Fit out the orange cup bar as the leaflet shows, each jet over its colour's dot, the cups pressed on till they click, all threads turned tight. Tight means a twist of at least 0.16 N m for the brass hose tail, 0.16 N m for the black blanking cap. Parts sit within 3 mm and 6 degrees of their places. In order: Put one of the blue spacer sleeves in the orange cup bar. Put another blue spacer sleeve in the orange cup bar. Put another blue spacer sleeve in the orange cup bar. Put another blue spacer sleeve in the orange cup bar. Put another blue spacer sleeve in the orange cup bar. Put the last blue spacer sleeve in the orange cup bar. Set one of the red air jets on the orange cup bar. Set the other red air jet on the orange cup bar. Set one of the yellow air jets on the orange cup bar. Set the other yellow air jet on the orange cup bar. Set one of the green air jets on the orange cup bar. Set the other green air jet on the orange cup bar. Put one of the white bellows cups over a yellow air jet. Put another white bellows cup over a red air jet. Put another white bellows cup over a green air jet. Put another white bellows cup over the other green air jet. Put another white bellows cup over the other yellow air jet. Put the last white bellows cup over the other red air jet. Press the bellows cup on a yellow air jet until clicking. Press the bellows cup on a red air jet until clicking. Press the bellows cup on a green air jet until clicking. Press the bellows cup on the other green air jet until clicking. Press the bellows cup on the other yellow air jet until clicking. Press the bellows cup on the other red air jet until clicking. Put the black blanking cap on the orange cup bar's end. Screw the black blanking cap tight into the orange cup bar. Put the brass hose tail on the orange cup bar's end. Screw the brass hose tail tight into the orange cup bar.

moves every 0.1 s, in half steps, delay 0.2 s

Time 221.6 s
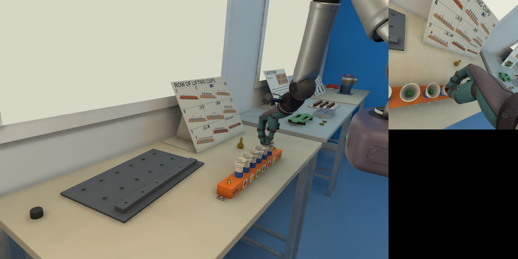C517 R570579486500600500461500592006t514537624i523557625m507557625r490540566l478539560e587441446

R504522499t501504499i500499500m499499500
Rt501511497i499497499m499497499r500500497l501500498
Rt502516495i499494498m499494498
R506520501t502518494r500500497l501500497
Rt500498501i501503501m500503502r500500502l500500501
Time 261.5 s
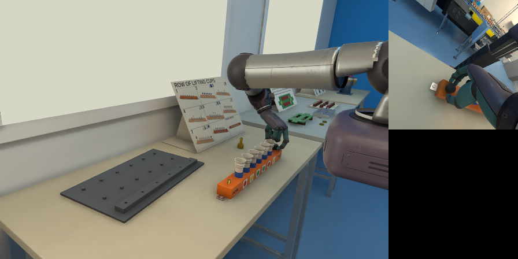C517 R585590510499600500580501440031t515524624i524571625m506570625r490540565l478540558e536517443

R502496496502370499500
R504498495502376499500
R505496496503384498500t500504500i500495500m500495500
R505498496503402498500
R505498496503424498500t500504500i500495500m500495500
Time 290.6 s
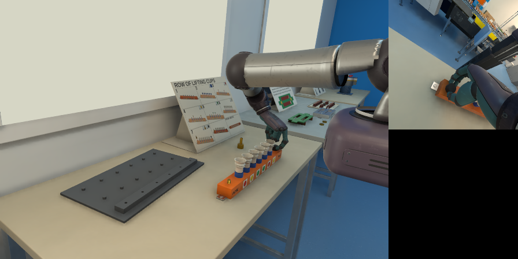C517 R585591510501600500576500435019t514531624i523565625m507564625r490542556l478542551e537516444

Rt505527489r499501499
hold
hold
R504496499500520500500e516504515
R504498499500544500500
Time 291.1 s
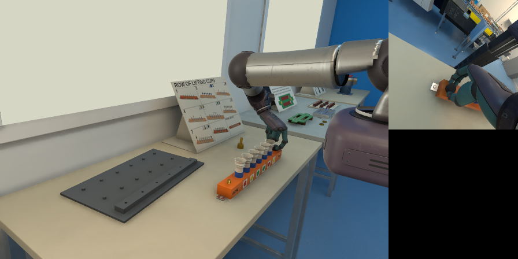C517 R585591510501600500572500430019t514531624i523565625m507564624r490543556l478542551e538515446

R504498499500576500500
R504498499500596500500t503520493i499491497m499492497
R504496499500594500500t501507498i500497499m500497499e569486554
R506496498500574500500t500499500i500501500m500501500
R503498498500528500500t500497500i500503500m501503500
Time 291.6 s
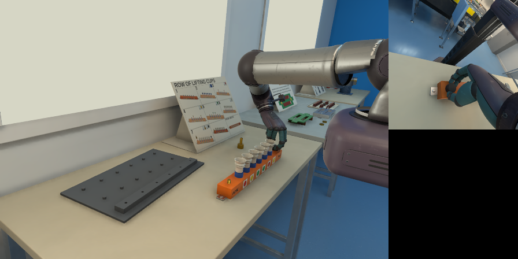C517 R585591510501600500537500407019t515531624i524565625m506565625r489543556l478542551e546514453

R502498499500482500500t501496500i500505500m500504500
R499498498500432500500i500504500
R498498497500398500500t501497500i499500500r500500501e424518437
R496498495498376501500t500497500i500499500r500499502l500499501
R498496497498368501500t500498500i500500501r500498506l501498505e402522396
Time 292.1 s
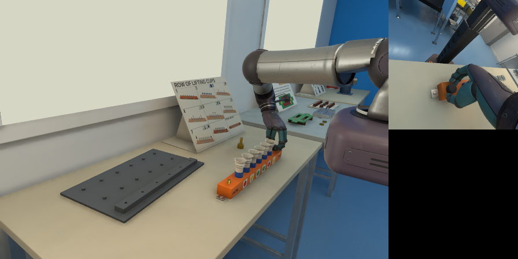C517 R586591510501600500537500407029t515526624i524570625m506569625r489543556l478542551e549514455

R499496496499366498500r500499504
R499496496499366498500i500501500
R499496496499366498500r500500502l500500502e425500387
R501496494499368498500l500500502
R502498496502374499500r500500502
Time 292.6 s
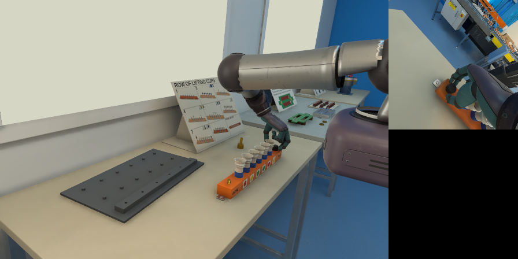C517 R585591510499600500597501476031t515524624i524570625m506570625r490541561l478540555e530517436

R505498496502382499500r500499504l501500503
R503498498502396499500t500504500i500496500m500496500
R505498496502412499500
R503496498502452499500i500496500m500496500
R503496498502498499500t500503500i500496500m500501500
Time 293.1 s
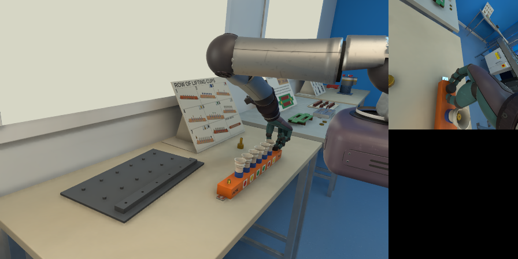C517 R585591509499600499582501558028t515526624i524568625m506568625r490540566l479539559e522506423

R502498499502548499500t500503500i500496500e482590469
R499500498502582499500t501500500i500501500m500499500
R500500500500606497500t501507498i499497499m500494499r500500499l500500499e507616502
R502498499500620497500t502515495i498492497m500490497r500500497l500500497
R503498500500630497500t502523492i498487496m499487495e547550575
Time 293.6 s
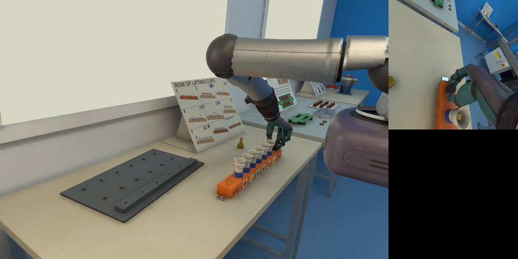C517 R585591510499600500589501545024t515529624i524567626m506568625r490540566l479539559e522506422

R503498500502632499500t503524491i498487496m499487495r500500497
R504496499502634499500t503524491i498486496m499486495r500500497l501501498e576508611
R504496499500634500500l501501498
R504496499501634502500m500487495r500500497l501501498
R504496499501634502500t504525491r500501497l500500498e601484605
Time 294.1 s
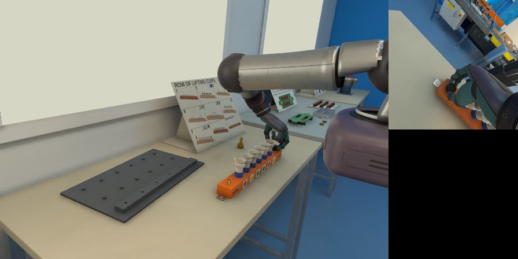C517 R585591510501600501590500456019t514531623i523565625m506565625r490540561l479540556e530517436

R503498498501626502500t502516495i499492498m500493497r500500499l500500499
R503498498500606500500t500503499i500499499m500499499r500500501l500500501
R503496498501576502500t500499500i500502500m499502500
R502496499501536502500t501497500i500504500m499504500
R500498497501506502500t501497500i500505500m500504500
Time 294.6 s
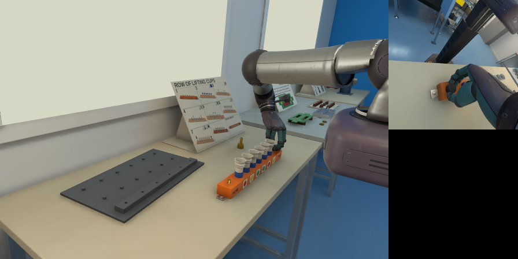C517 R586591510502600500523500403021t513529624i524565625m506566625r490540560l479540554e549514455

R499498498501486502500i500503500m500503500
R499498498501480502500t500498500r500500501
R499498498500478500500t501498500r500500502l500500502e486510491
R502498499500464500500r500499503
R499500498500432500500t501498500i500501500m501500500r500500502
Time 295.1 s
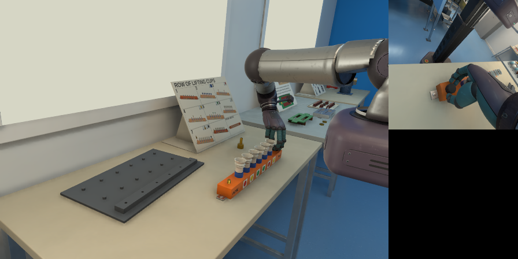C517 R586591510501600500522500403029t514525624i524570625m506570625r490540562l478540555e551513457

R498500497498400501500r500500502l500500502e427520434
R498498497500378500500t500499501r500500502
R499498496499370498500r500500502e406520398
R499498496499366498500l501499501e409514388
R501498494499366498500l501499501
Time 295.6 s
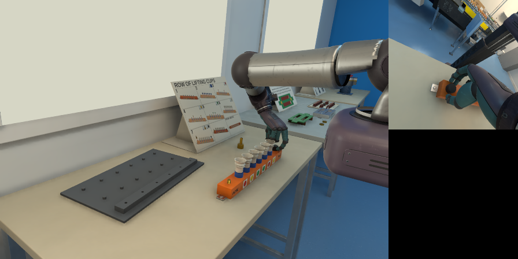C517 R585591510500600500572500430032t515523624i524570625m507570625r490540565l478540558e541516448

R501498494499366498500e429496393
R501498494500368500500
R502498496502376499500e457460427
R505496496502384499500t500506500i500496500m500495500e478412469
R505498496502400499500
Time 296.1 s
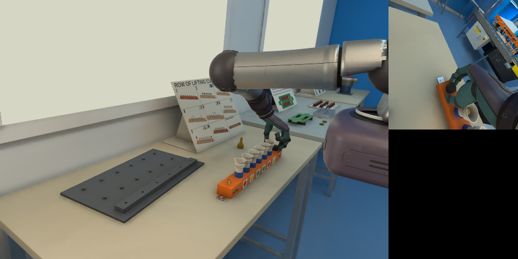C517 R585591510499600499598501519032t515523625i524571625m507570625r490540566l479539559e524515426

R505498496502418499500t500506500m500495500
R503498498502446496500t500505499i500496500m500501499
Rt500500499i500496500
Ri500496500
R503498498500498500500t500506499i500499500m500497500
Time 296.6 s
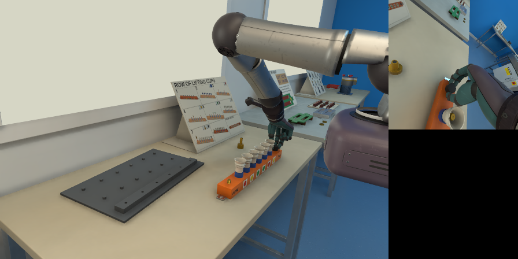C517 R585591509500600499569500572022t516529625i524566625m507567625r490540566l479539559e524494427

Rt501517495i499494498m499491498r500501498l500500498
Rt502527491i498489496m499487496r500500497
Ri498488496l501500497
R504498499500510500500t501520493i498491497m500491497r500500497
R502498499501530502500t501523492i498490497m500490496r500500497l501501498
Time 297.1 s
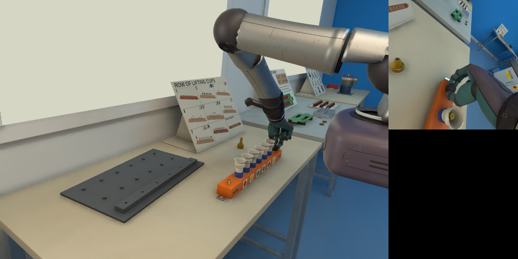C517 R585591509501600499568500574019t516531624i524565625m506565625r490540564l479540557e525491427

R502498499501556502500t502525490i498488496m500488495l500500498
R502498499500582500500t502527489r500500497l500500498e481636464
R502498499500602500500t502520493i499491497m500491496l500500498
R502498499500616497500t501518494i499492497m499491497r500501497l500501498
R503498500502626499500t502521493i499490497m499490496l500501498e540554562
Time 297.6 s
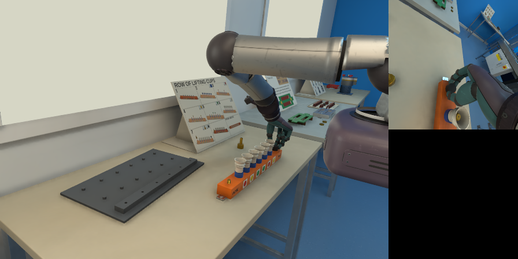C517 R585591509499600499588501548018t516531624i523564625m506565625r490540560l479540554e522505423

R503498500502630499500t502523491i498488496m499488495
R504498499502632499500t502526490i498487496m500487495r500501499l500501499
R504496499500632500500l500501499e582494613
R504496499500626500500t503522492i498490497m500489496r499501499
R503496498498600501500t506525491i498490497m499487495r499501499
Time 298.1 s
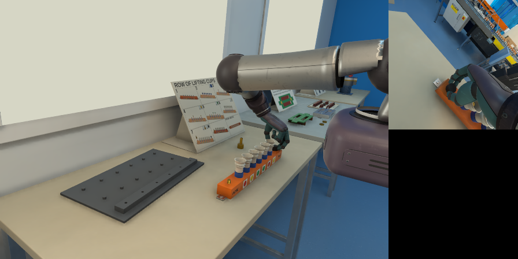C517 R585591510501600501592500461018t514532624i524564625m506566625r490541557l478541552e529517434

R502496496498574501500t509526490m499485494
R499496496501554502500t512526490r500501499
R500498497502482499500e484504482
Rt515526490i497491497
hold
